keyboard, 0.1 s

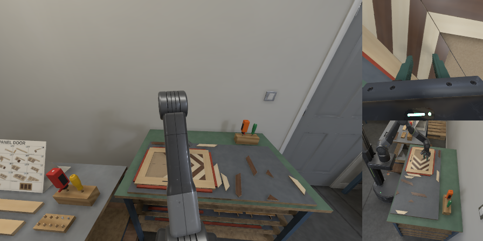R -10 647 670, 0 100 0, -57 0 -82, 39. Base. Camera 1517, 0 47 88, 100 0 0

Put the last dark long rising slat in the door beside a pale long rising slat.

> d29 r1 s3 q7
